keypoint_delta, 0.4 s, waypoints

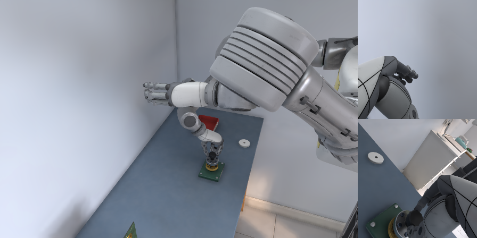R 128 827 929, 0 100 -1, 100 0 -4, 16, tips 15 29 134, 17 72 135, 7 49 67, -11 46 60. L -46 366 720, -46 24 86, 89 4 46, 104, tips 9 10 133, 25 -112 135, 7 -113 135, -11 -113 131. Base. Camera 936, -2 56 83, 100 3 0

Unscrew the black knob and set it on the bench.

R499499498524500484480500517t502523493i503479493m500499501r500500500 L500500500500500500500500500 B500500500
